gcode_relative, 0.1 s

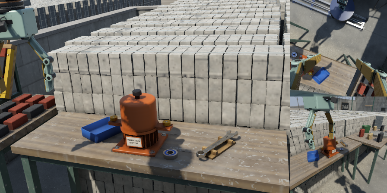R 751 206 1107, 0 0 -100, -22 97 0, 148. Camera -12 -505 1402, 87 35 -34, 35 -93 -7

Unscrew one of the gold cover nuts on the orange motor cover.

G91 G1 X20.2 Y-10.3 Z0.6 A0.1 B-0.2 C3.4 S135.0
